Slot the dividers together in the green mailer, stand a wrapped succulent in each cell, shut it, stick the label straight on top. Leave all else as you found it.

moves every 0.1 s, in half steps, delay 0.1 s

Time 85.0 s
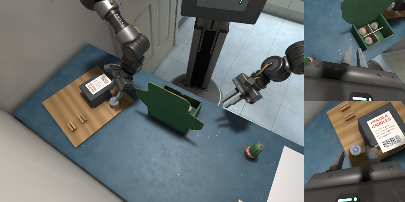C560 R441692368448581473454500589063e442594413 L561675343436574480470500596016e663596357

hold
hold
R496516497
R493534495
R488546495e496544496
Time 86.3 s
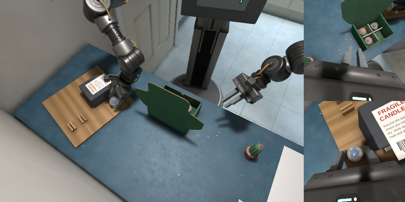C560 R437706366448581473454500589059e439609415 L561675343436574480470500596016e663596357

Re500500500
R500500500500500500497
hold
R500498500500500500497
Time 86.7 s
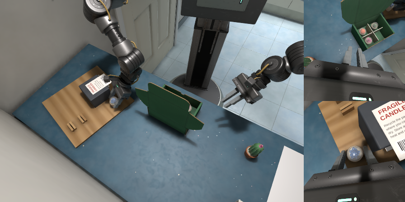C560 R437707366448581473454500589053e439609415 L561675343436574480470500596016e663596357

hold
R500500500500500500497
hold
R500500500500500500497
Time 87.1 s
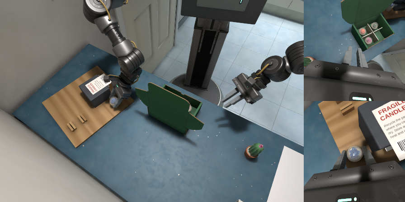C560 R437706366448581473454500589047e439609415 L561675343436574480470500596016e663596357

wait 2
R501492502500500500496e500494500 L500492500e497492499
R501478502500500500509e500480500 L500478500e497478499
R500462500e500464500 L500462500e500462500
R500450500e500454500 L501450502e500452500
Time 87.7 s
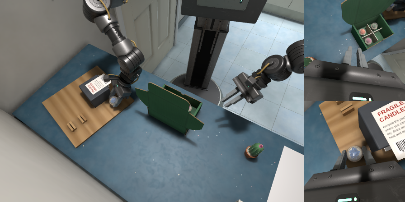C560 R437704366448581473454500589047e439605415 L561672343436574480470500596016e663592357

R500442500e498448501 L501444502e501448502
R501452502e500454500 L501452502e500454500
R501458502e500458500 L500458500e500458500
R500458500e500460500 L500458500e500458500
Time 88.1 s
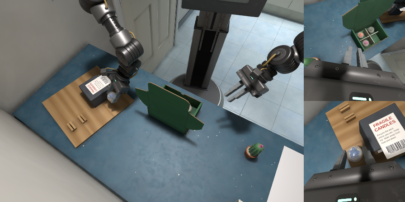C560 R437693366448581473454500589047e439595415 L561661343436574480471500596016e663582357

R501458497e500460500 L500458500e500458500
R501458502e502458499 L501458502e500458500
R501460502e502460499 L500460500e499460498
R501458502e500458500 L500458500e499458498
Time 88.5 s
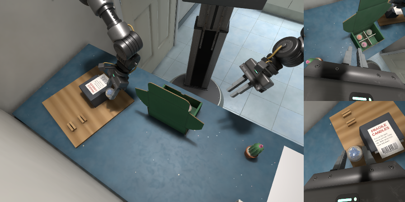C560 R437684366448581473454500589047e439587415 L561652343436574480470500596016e663573357

R500460500e502458499 L500460500e499458498
R500468500e501464497 L500470500e499466498
R500484500e502480499 L500484500e497480499
Le500494500
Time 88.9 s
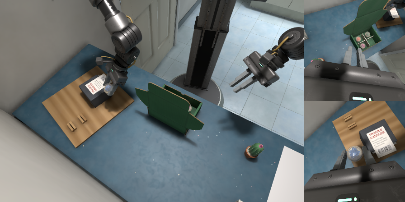C560 R437677366448581473454500589047e439580415 L561645343436574480470500596016e662566357

hold
hold
hold
hold
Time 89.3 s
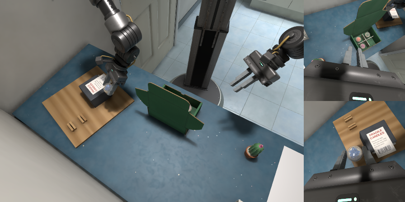C560 R437677366448581473454500589047e439580414 L561645343436574480470500596016e662566357

R522502512498494501500
R546506524498486501500
R571508534500480500500
R587504534500476500500
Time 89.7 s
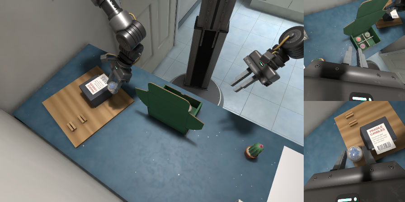C560 R445678370450581468447500585047e440581414 L561645343436574480470500596016e662566357

R601500527500474500500
R606498518501474502500e562502442 L503500501
R607500508501476502500e589490428
R607502499500478500500e604480423
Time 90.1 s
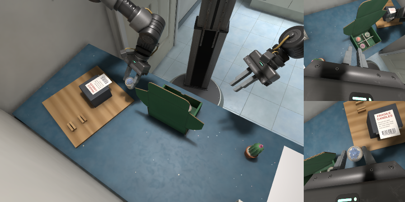C560 R469678375457580459431500572047e452581403 L561645343436574480471500596016e663566357

R608506492502478499500e609484431
R605510490503480501500e607502446
R605514485500480500500e611504453
R601524482500482500500e606510457
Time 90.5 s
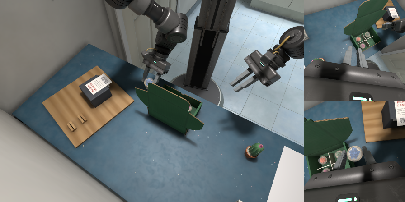C560 R488680373463581454422500563047e475580391 L561645343436574480470500596016e663566357

R593528480500482500500e593516471
R584526480500486500500
R560522485499490498500
R537512488499494498500
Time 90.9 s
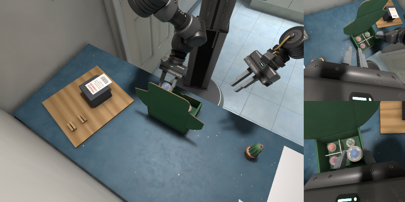C560 R505686369467581451416500555047e491584386 L561645343436574480470500596016e663567357

R516506496500496500500
hold
hold
hold
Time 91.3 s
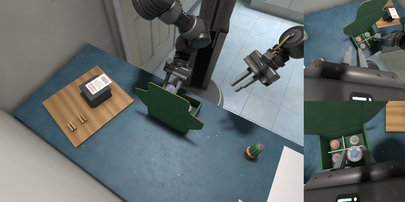C560 R507687368468581450415500553047e492585386 L561645343436574480470500596016e663566357

hold
R499524498
R499552498
R500572500
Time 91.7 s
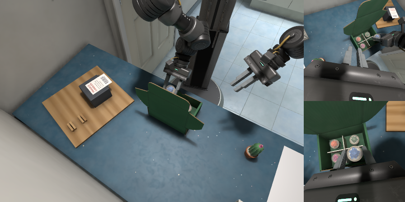C560 R507692368468581450415499553047e492590387 L561645343436574480470500596016e663567357

R500578500499500498500e480578517
R500566500e467578523
R500548500499502498500e466562522
R500532500e477542516
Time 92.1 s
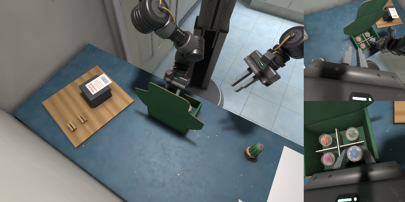C560 R508705368468581450416500554047e488605390 L561645343436574480470500596016e663566357

R498522501500500500510e484528513
R500512500500500500509e490516507
hold
hold
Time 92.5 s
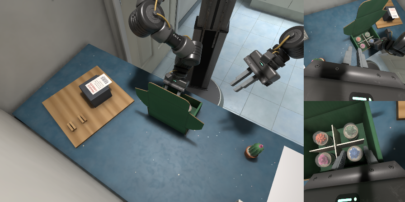C560 R507709368468581450416500554056e486609392 L561645343436574480470500596016e663567357

R500500500
hold
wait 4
R501480502 L512502480501506493514
R501456502500498500500 L528506457502514486500
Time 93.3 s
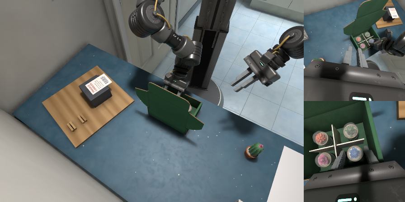C560 R507709368468581450416500554056e486608392 L561645343436574480471500596016e663566357

R500430500e499446485 L545508430501520479500
R502414499500498500497e515418477 L557512417502524477500
R503398492501490502496e511394477 L561512408501528475500
R502390486501482502500e503374483 L564514405502530472500
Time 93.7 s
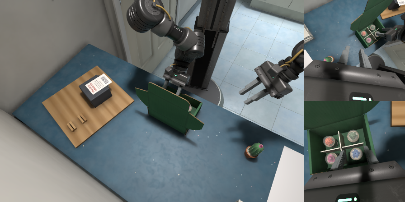C560 R508693368470581450415501552052e486593388 L571647328445583490486502599030e661562357

R502386481503474501497e479372497 L565512402501528470500e442492487
R503388479503468501500e455384514 L561512404501528470500e430500486
R501392475502464499497e425406529 L559512409501526470500e416514484
R501394470502464499500e410420543 L555510414500526473500e402526484
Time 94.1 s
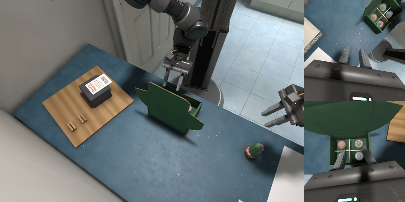C560 R509667363481581445405499531046e478569390 L587650306465593502510502600030e646562354

R498398465500462500497e405430552 L543508435501520479500e411530489
R498408465500460500500 L528506459500512487500e430528495
R497418463502460499497 L514502479498506492500
R497428463503460501500
